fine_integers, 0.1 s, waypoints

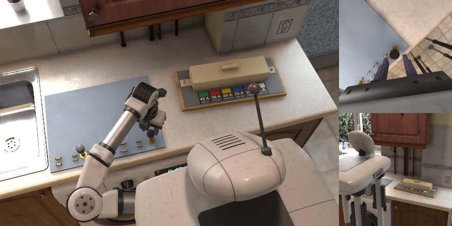R 551 94 105, 0 -1 -100, -61 -79 1, 37. Base. Camera -58 200 1252, 49 -14 -86, -30 -95 -1
55093,9352,10510,29665,-10080,44,3744,0,0,0

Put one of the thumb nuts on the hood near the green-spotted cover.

55516,9258,8643,29663,-10086,46,3744,6,-1,1
